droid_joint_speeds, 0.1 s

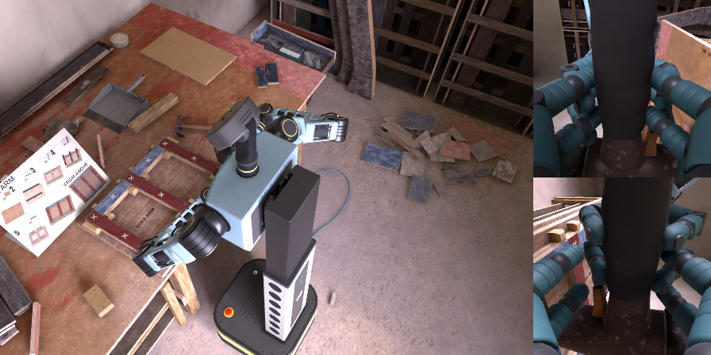R joints -50 50 29 120 134 -82 -98, 257 -227 1012, 0 98 -19, 0 19 98, 58, tips 19 -37 131, 19 37 131, -19 37 131, -19 -37 131. L joints 41 20 -95 113 115 7 -73, 241 -221 1019, 2 -100 1, -4 -1 -100, 33, tips 19 25 130, 19 -24 130, -19 -22 130, -19 24 130. Torso joints 759. Base. Camera -424 648 2382, 31 -50 -81, -85 -52 -1

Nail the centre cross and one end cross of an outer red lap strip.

[0.01, -0.01, -0.02, -0.01, -0.01, 0.00, 0.00, 0.48, 0.000, 0.000, 0.000, 0.000, 0.000, 0.000, 0.000, 0.000, 0.000, 0.000, 0.000, 0.000, -0.09, -0.01, 0.06, -0.04, -0.07, -0.07, 0.01, 0.84, 0.000, 0.000, 0.000, 0.010, -0.012, 0.010, 0.000, 0.000, 0.000, 0.000, 0.000, 0.000, -0.001, 0.000, 0.000, 0.00]
